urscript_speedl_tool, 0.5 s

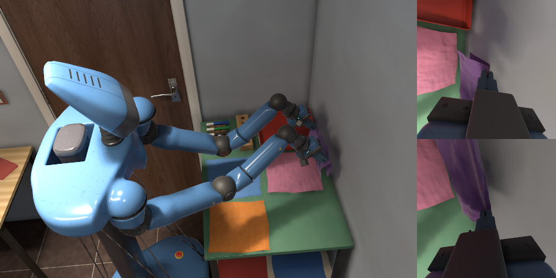R 345 1206 1081, 70 71 2, 71 -70 3, 2. L 338 1207 1279, 70 71 2, 71 -70 2, 3. Base. Camera 2217, -8 69 72, 99 11 0

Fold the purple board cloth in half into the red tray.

speedl(in_tool([0.000, 0.060, -0.031, 0.10, 0.01, 0.01]), a=5) # right
rq_move(251) # right
speedl(in_tool([-0.001, 0.060, -0.030, 0.10, -0.01, 0.00]), a=5) # left
rq_move(244) # left
set_base([0.000, 0.000, 0.000])
